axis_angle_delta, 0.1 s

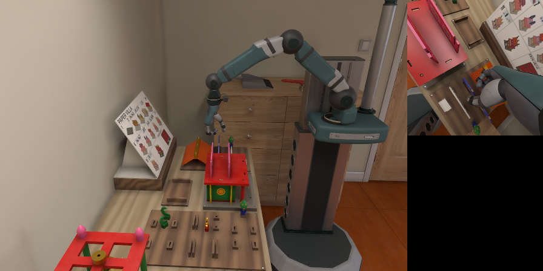R 72 -524 184, -16 59 -79, 21 -77 -61, 10, tips 15 40 124, 23 64 94, 5 66 99. Base. Camera 1347 -526 745, -91 -6 -42, -6 100 -1

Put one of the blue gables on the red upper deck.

position: -1.4 0.0 -2.8; rotation: -0.04 -0.01 -1.00 11.5; gripper: 0.9; thumb: 0.0 0.0 0.0; index: 0.0 0.0 0.0; middle: 0.0 0.0 0.0
base: 0.0 0.0 0.0
